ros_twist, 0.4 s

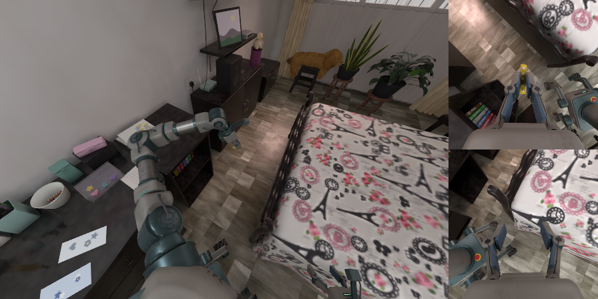R 456 -123 795, 37 53 -77, 82 -57 0, 66. L 502 445 872, 44 -15 -89, -34 -94 -1, 11. Base. Head 57 52. Camera 178 66 1462, 33 52 -79, 84 -54 0

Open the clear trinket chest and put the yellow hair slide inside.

right_twist: {linear: {x: 0.001, y: 0.000, z: 0.000}, angular: {x: 0.00, y: 0.00, z: 0.00}}
right_gripper: {position: 0.066}
left_twist: {linear: {x: 0.075, y: -0.180, z: 0.018}, angular: {x: 0.00, y: 0.00, z: -0.29}}
left_gripper: {position: 0.006}
cmd_vel: {linear: {x: 0.000, y: 0.000}, angular: {z: 0.000}}
head: {pan: 0.00, tilt: 0.00}
